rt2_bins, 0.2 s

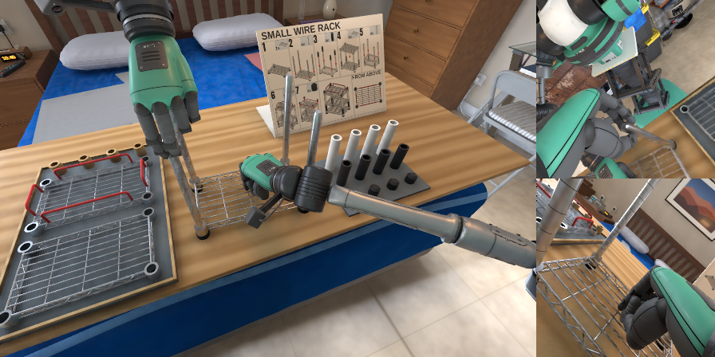R 525 98 233, 28 28 -92, 64 66 40, 0, tips 21 44 80, 17 51 125, 6 44 74, -10 40 66, -22 38 60. L 419 185 446, 0 0 -100, 93 37 0, 10, tips 17 -34 124, 25 -60 126, 6 -58 124, -10 -43 56, -22 -42 51. Base. Head 6 39. Camera 142 8 682, 68 8 -73, 10 -100 -1

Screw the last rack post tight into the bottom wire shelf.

0 128 128 128 128 128 128 255 128 128 128 128 128 128 128 128 128 128 128 128 128 128 128 128 128 128 128 128 188 217 128 130 128 128 126 128 128 126 128 128 128 128 128 128 128 128 128 128 128 128
